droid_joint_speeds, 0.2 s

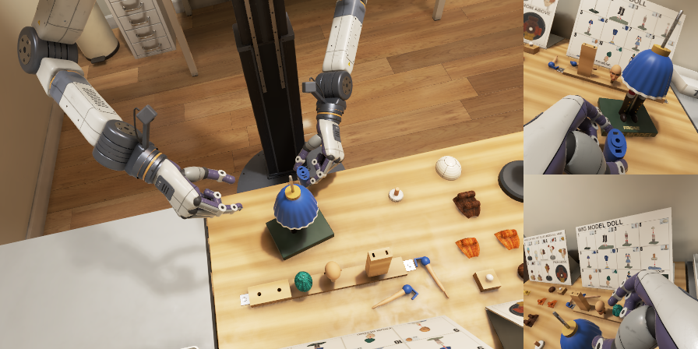R joints -1 48 -24 111 80 -32 24, 456 -142 243, -7 82 -57, 100 9 0, 29, tips 15 16 124, 15 77 125, 6 44 74, -10 40 66, -21 40 59. L joints -30 8 -25 98 -29 -7 90, 332 14 62, 30 -74 -60, -93 -38 0, 23, tips 15 -19 124, 15 -71 126, 7 -43 64, -10 -41 57, -22 -40 52. Torso joints 866. Base. Camera 855 -56 861, -57 -3 -82, 16 97 -15

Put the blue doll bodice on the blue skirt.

[0.03, -0.02, -0.02, -0.01, -0.04, -0.01, 0.04, 0.70, 0.000, 0.000, 0.000, 0.000, 0.000, 0.000, 0.000, 0.000, 0.000, 0.000, 0.000, 0.000, 0.000, 0.000, 0.000, 0.43, 0.76, -0.58, 0.31, 0.49, -0.40, 0.13, 0.91, 0.000, 0.000, 0.000, 0.000, 0.000, 0.000, 0.000, -0.005, -0.003, -0.005, -0.004, -0.004, 0.000, 0.000, 0.000, 0.000, 0.000, 0.000, 0.00]
